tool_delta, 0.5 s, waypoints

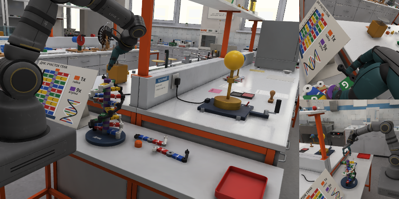R -152 167 1048, -41 91 -6, -15 0 99, 23, tips 13 14 105, 12 64 105, 5 36 62. Base. Camera 487, 2 27 96, 100 -7 0

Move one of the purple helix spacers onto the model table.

R486501544501501499501t500500500i500500500m500500500 B500500500
